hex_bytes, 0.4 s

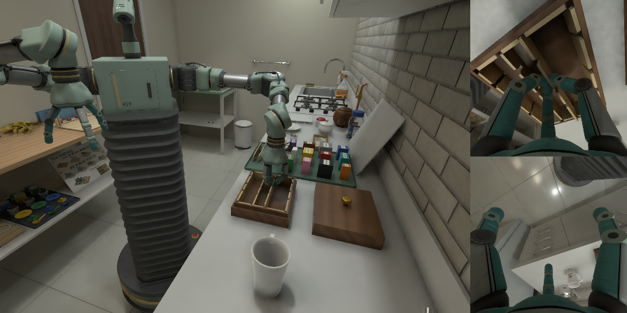R -422 250 624, -1 100 0, 96 1 27, 142, tips 0 -82 146, 71 41 146, -71 41 146. L 141 471 743, 0 100 -2, 95 -1 -32, 0, tips 0 10 146, 5 -5 145, -5 -5 145. Base. Camera 533, 1 44 90, 100 -1 0

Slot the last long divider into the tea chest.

80080080080080080000E8008008008008008008008008007FD805876800800800CD1800800800800800800800800800800800800
